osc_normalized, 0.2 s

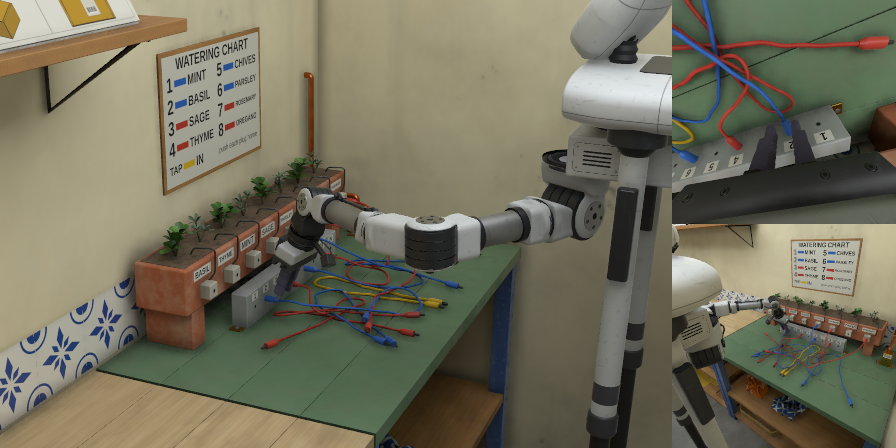R 824 121 74, 37 -3 -93, 11 99 1, 21. Base. Camera -127 1947 928, 39 -86 -33, -91 -41 1

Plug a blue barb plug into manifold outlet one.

[-0.151, 0.012, 0.028, -0.002, 0.008, -0.417, 0.62, 0.000, 0.000, 0.000]
